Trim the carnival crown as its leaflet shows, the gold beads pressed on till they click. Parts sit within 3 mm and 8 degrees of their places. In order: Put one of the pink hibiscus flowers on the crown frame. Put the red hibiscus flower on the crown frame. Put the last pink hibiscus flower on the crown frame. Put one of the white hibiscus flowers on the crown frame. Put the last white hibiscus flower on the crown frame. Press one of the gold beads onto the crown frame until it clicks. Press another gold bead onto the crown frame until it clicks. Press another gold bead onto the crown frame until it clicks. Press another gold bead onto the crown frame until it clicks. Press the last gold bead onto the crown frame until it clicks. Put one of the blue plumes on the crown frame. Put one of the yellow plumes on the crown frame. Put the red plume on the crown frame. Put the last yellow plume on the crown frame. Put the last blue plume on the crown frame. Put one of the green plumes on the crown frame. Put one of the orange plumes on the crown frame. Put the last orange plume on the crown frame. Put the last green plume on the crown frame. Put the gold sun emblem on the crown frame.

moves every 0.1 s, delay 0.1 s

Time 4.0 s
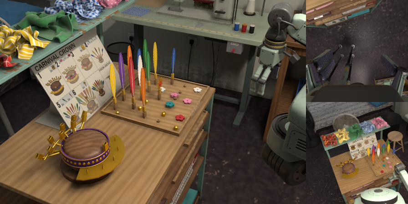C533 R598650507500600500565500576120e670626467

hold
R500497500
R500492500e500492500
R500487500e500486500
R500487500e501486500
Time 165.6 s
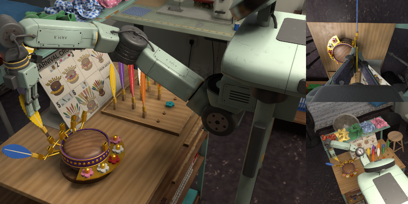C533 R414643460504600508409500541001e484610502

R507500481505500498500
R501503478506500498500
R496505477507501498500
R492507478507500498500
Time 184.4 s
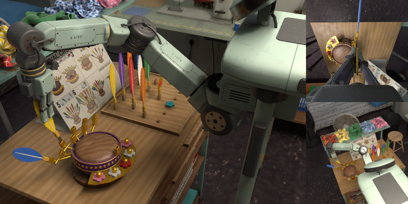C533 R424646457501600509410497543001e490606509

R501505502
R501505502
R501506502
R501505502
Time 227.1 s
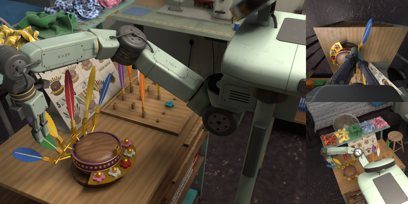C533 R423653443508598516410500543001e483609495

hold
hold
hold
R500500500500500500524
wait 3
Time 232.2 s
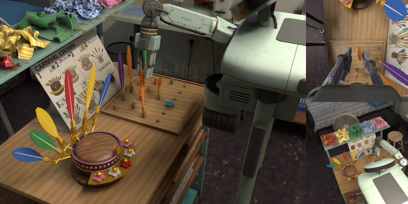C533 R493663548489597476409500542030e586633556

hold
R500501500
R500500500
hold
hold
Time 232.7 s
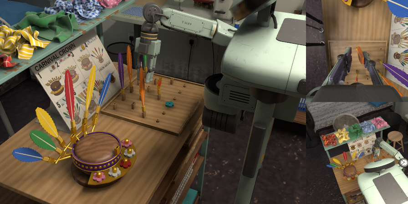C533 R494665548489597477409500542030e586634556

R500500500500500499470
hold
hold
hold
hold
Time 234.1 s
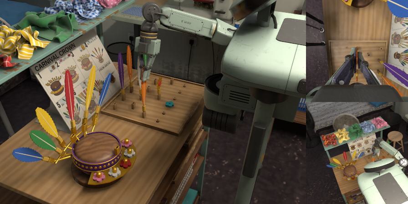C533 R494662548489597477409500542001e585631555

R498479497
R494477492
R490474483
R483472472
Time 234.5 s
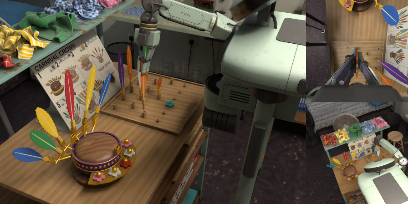C533 R492653546490597477409500542001e582625555

R478472464e477478498
R474475458e472479498
R473478457e471478496
R473481456e470478494
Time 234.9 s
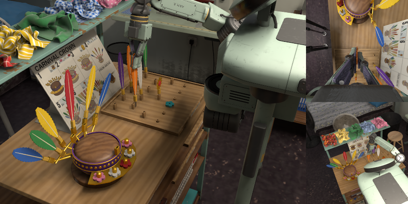C533 R483642530490597477409500542001e571615553

R473482454e464487498
R472484453e459493499
R472485454e458492496
R472485454e455493494
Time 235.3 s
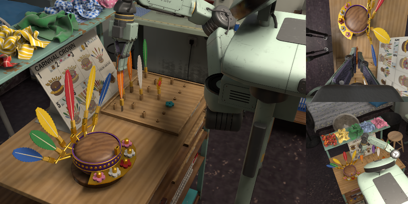C533 R471635511490597477409501542001e554610551

R472483454e455490489
R472483454501501501500e452491486
R472483454e452491482
R471483455501500500500e452489477
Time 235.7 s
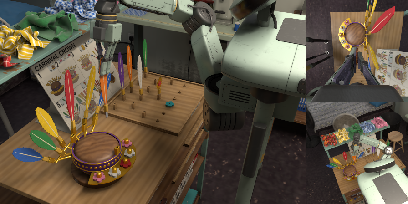C533 R460628492490597478410500543001e534606546

R468485456502500499500e448492472
R465489457504500499500e448491466
R462496460505500498500e450492462
R463506469507500497500e455496463
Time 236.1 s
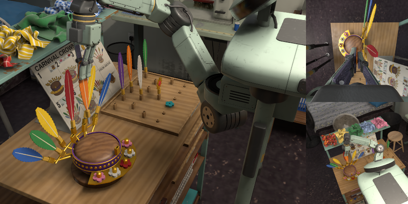C533 R446622474492598482410501543001e513602532

R465515478508501497500e461502467
R475520490506501498500
R487518498504500499500
R496511502
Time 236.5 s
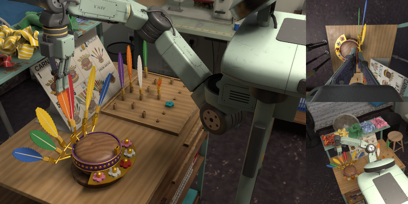C533 R434628466497600491410501544001e501603522

hold
hold
R499500501
hold
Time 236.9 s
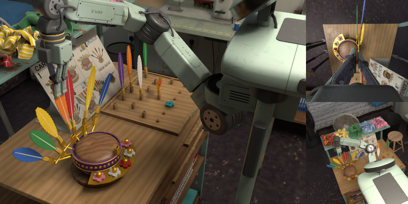C533 R434630466497600492410500543001e501603522

hold
hold
hold
R500502501
R500505502
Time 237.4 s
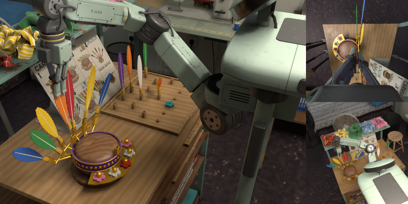C533 R433630466497600492410500543001e501604522

R500506502
R501506502
R501505501
R501505501
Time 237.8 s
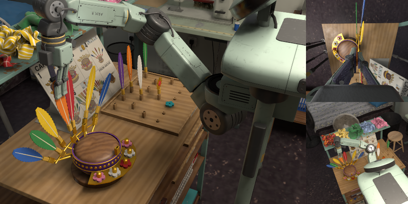C533 R434633467497600492410500543001e502605524

R500506501
R500506501
R500505501
R501505501
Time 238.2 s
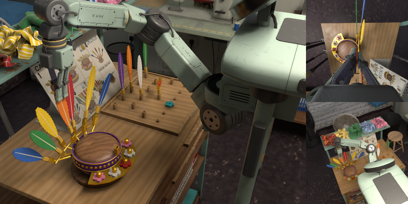C533 R434635467497600492410500543001e502605525

R501505501
R500506501
R500506501
R500505501
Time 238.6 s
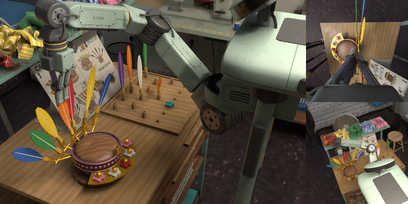C533 R434637468497600492410500543001e502606526

R501503500
R500501500
R500501500
hold
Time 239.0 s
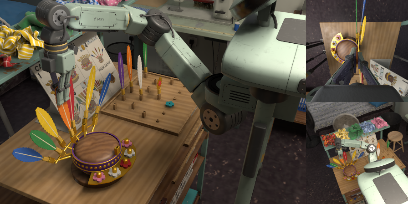C533 R434638468497600492410500543001e502607526

R500501500500500500540
R500501500500500500540
R500501500500500500540
R500500500500500500538
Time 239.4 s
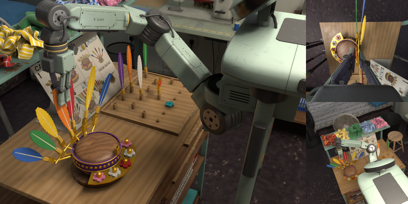C533 R434638468497600492410500543018e502607526

hold
hold
hold
hold
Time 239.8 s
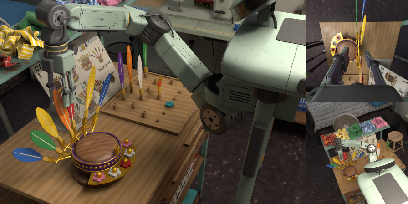C533 R434638468497600492410500543048e502607526

R500498500
R501491503
R503481505
R504474507
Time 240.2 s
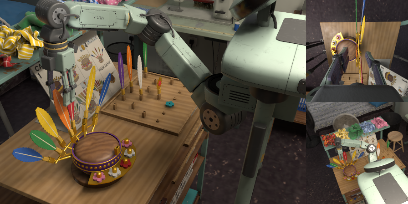C533 R434635469497600492410500543048e503605526

R506471507
R512475504499500502500e509493503
R518479501497499504500e514497510
R525484501496499506500e521499518
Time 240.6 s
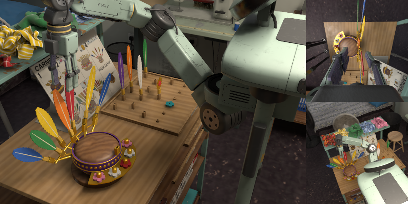C533 R439624471494599490410498543048e507602527

R530489503496499506500
R533494511496499506500
R533500521497499505500
R531505534498499503500
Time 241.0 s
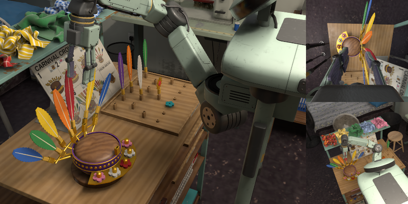C533 R452621475484598485410492542048e520604538

R528509543499499501500e534522531
R524512548500500500500e531524528
R521513551501500500500e531523524
R519513553502500499500e537514518
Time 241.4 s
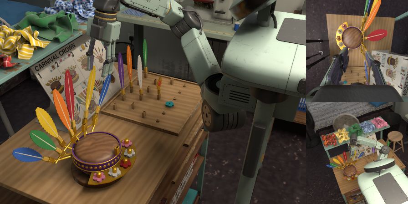C533 R462625494482597485410490541048e535613550

R517513553502500499500e540508513
R515513553502501499500
R513512553502501499500
R512511555502501499500e531506505
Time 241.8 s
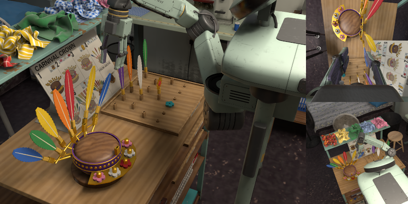C533 R469630516483598487410490542048e550618555

R512509554502500499500e530503502
R512508554502500500500
R510509554502500500500e521505502
R508510556e521500499
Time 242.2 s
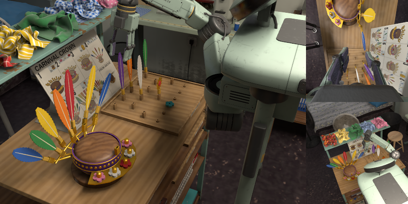C533 R473634538483598489410489542048e560621557

R508509556502501500500
R506511555
R503514554502501499500e504503501
R501519553502501498500e501497499
